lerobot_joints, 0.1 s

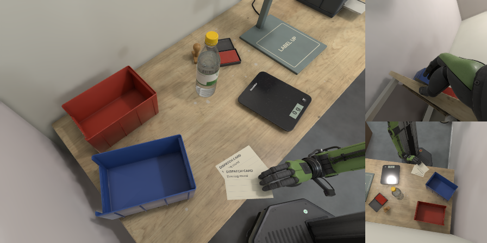R joints -12 11 34 82 12, 329 -250 8, 92 9 -39, 39 3 92, 31, tips 15 24 124, 21 70 125, 4 70 126, -13 71 122. Torso joints 924. Camera 590 -147 671, -8 -48 -87, -98 19 -1
{"j1.pos": -12.0, "j2.pos": 11.3, "j3.pos": 34.5, "j4.pos": 82.2, "j5.pos": 11.5, "grip.pos": 32, "thumb_x.pos": 15.3, "thumb_y.pos": 23.6, "thumb_z.pos": 124.4, "index_x.pos": 21.0, "index_y.pos": 69.8, "index_z.pos": 125.4, "middle_x.pos": 4.0, "middle_y.pos": 69.6, "middle_z.pos": 125.6, "ring_x.pos": -12.5, "ring_y.pos": 70.7, "ring_z.pos": 121.9, "t1.pos": 924.4}

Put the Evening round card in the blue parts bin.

{"j1.pos": -12.1, "j2.pos": 11.3, "j3.pos": 34.6, "j4.pos": 82.1, "j5.pos": 11.5, "grip.pos": 27, "thumb_x.pos": 15.3, "thumb_y.pos": 27.6, "thumb_z.pos": 124.4, "index_x.pos": 21.0, "index_y.pos": 65.8, "index_z.pos": 125.4, "middle_x.pos": 4.0, "middle_y.pos": 64.6, "middle_z.pos": 125.6, "ring_x.pos": -12.5, "ring_y.pos": 65.7, "ring_z.pos": 121.9, "t1.pos": 924.4}
